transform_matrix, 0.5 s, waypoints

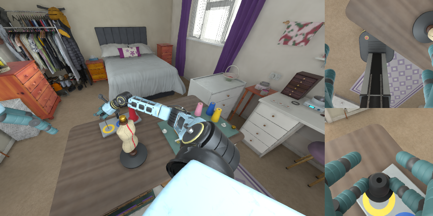R 685 -309 167, 75 33 -57, 41 -91 1, 40, tips 19 -28 131, 19 28 131, -19 19 130, -19 -19 129. L 452 -14 405, 0 0 -100, 0 -100 0, 112, tips 19 66 131, 19 -66 131, -19 -66 131, -19 66 131. Base. Head -60 39. Camera 108 -65 624, 38 -67 -64, -87 -50 1
right matrix: 0.512 0.411 0.754 0.685 0.239 -0.912 0.334 -0.309 0.825 0.009 -0.565 0.167; gripper: 0.040; thumb: 0.019 -0.028 0.131; index: 0.019 0.028 0.131; middle: -0.019 0.019 0.130; ring: -0.019 -0.019 0.129
left matrix: 1.000 0.000 -0.001 0.452 0.000 -1.000 -0.002 -0.014 -0.001 0.002 -1.000 0.405; gripper: 0.112; thumb: 0.019 0.066 0.131; index: 0.019 -0.066 0.131; middle: -0.019 -0.066 0.131; ring: -0.019 0.066 0.131
base: 0.000 0.000 0.000
head: -1.051 0.689

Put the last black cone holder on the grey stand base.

right matrix: 0.519 0.410 0.750 0.684 0.240 -0.912 0.332 -0.310 0.821 0.008 -0.571 0.069; middle: -0.019 0.004 0.124; ring: -0.019 -0.002 0.123
left matrix: 1.000 0.000 0.000 0.452 0.000 -1.000 -0.002 -0.015 0.000 0.002 -1.000 0.405
base: 0.000 0.001 0.001
head: -1.050 0.690
